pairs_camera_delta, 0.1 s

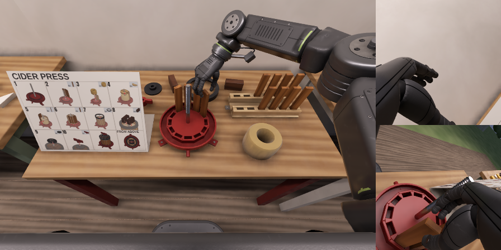R 63 -118 562, 0 59 80, -85 42 -31, 34, tips 13 16 105, 20 62 105, 5 63 106, -8 34 55, -18 33 50. L -403 -168 323, 27 0 96, -34 94 9, 81, tips 13 10 103, 18 -89 104, 3 -90 105, -11 -90 102, -24 -88 86. Base. Head 0 54. Camera 586, 0 -58 -82

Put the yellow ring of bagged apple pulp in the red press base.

R: position x=+27 y=+1 z=-21 rotation rx=-0.8 ry=+0.8 rz=+3.7 grip=+15 thumb thumb_x=+0 thumb_y=-8 thumb_z=+0 index index_x=+0 index_y=+8 index_z=+0 middle middle_x=+0 middle_y=+7 middle_z=-1 ring ring_x=+0 ring_y=+0 ring_z=+0 little little_x=+0 little_y=+0 little_z=+0 | L: position x=+0 y=+0 z=+0 | base forward=+0 left=+0 turn_left=+0.0
